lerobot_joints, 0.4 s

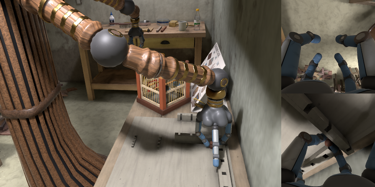R joints 36 64 -103 59 72 -67 36, 779 -300 33, 0 -2 -100, 99 -11 0, 20, tips 0 -19 180, 145 0 157, 0 20 180, -146 0 158. L joints 41 64 85 52 -66 -78 38, 367 940 107, -1 0 -100, 67 -74 -1, 60, tips 0 40 179, 40 0 179, 0 -40 178, -40 0 178. Torso joints 494. Camera 584 -1123 673, -9 89 -44, 100 7 -7
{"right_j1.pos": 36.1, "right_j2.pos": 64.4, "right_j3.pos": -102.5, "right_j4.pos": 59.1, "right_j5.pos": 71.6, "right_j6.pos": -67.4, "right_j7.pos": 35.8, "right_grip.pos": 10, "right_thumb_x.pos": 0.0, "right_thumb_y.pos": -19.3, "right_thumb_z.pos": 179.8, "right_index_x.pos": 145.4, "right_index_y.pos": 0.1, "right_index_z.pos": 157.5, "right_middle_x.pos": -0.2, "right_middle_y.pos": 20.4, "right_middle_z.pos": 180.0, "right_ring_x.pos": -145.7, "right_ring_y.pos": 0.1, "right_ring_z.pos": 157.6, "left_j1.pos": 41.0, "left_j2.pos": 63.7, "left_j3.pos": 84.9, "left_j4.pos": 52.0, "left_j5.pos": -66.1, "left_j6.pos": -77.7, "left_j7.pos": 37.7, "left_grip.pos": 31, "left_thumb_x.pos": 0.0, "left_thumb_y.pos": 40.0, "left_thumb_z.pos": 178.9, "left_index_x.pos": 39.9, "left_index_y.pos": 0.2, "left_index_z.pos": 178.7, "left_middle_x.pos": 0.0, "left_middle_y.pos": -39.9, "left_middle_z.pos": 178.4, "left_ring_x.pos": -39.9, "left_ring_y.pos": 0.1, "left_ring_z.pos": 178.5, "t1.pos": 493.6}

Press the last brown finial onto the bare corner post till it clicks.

{"right_j1.pos": 38.4, "right_j2.pos": 66.6, "right_j3.pos": -102.4, "right_j4.pos": 64.9, "right_j5.pos": 71.5, "right_j6.pos": -70.0, "right_j7.pos": 38.4, "right_grip.pos": 1, "right_thumb_x.pos": 0.0, "right_thumb_y.pos": -10.0, "right_thumb_z.pos": 174.0, "right_index_x.pos": 138.7, "right_index_y.pos": 0.1, "right_index_z.pos": 162.6, "right_middle_x.pos": -0.2, "right_middle_y.pos": 6.3, "right_middle_z.pos": 171.5, "right_ring_x.pos": -137.6, "right_ring_y.pos": 0.0, "right_ring_z.pos": 163.6, "left_j1.pos": 41.0, "left_j2.pos": 63.6, "left_j3.pos": 84.9, "left_j4.pos": 52.1, "left_j5.pos": -66.0, "left_j6.pos": -77.7, "left_j7.pos": 37.7, "left_grip.pos": 31, "left_thumb_x.pos": 0.0, "left_thumb_y.pos": 40.0, "left_thumb_z.pos": 178.5, "left_index_x.pos": 40.0, "left_index_y.pos": 0.2, "left_index_z.pos": 178.6, "left_middle_x.pos": 0.0, "left_middle_y.pos": -40.0, "left_middle_z.pos": 178.4, "left_ring_x.pos": -40.0, "left_ring_y.pos": 0.1, "left_ring_z.pos": 178.5, "t1.pos": 493.9}
